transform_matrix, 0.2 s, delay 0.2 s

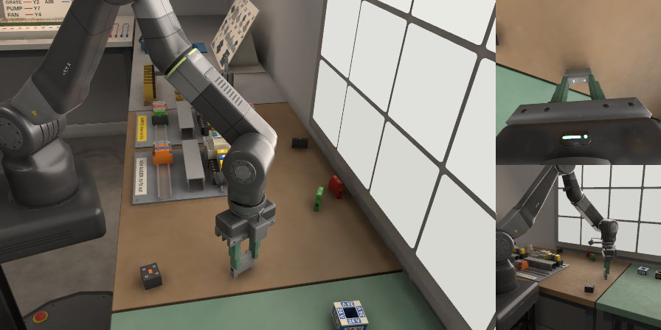R 402 -397 894, 0 0 -100, 97 25 -1, 37. Base. Camera 135 -936 1494, 37 76 -54, 90 -43 3
matrix: -0.250 0.968 -0.004 0.402 0.968 0.250 -0.003 -0.397 -0.002 -0.005 -1.000 0.894; gripper: 0.037
base: 0.000 0.000 0.000

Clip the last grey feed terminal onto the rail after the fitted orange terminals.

matrix: -0.225 0.974 -0.005 0.399 0.974 0.224 -0.002 -0.373 -0.001 -0.006 -1.000 0.927; gripper: 0.027
